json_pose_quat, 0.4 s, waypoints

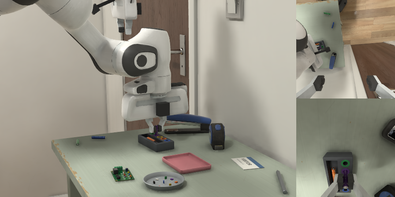R 658 9 848, 0 0 -100, 98 21 0, 8. L 618 203 1120, 0 0 -100, 0 100 0, 80. Camera 275 -1311 1217, 26 94 -20, 96 -27 -3
{"right": {"position": [0.658, 0.009, 0.848], "rotation": [0.001, -0.630, -0.777, 0.000], "gripper": 0.008}, "left": {"position": [0.618, 0.203, 1.120], "rotation": [0.000, 0.000, 1.000, 0.000], "gripper": 0.080}}

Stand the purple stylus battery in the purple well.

{"right": {"position": [0.657, 0.010, 0.840], "gripper": 0.000}}
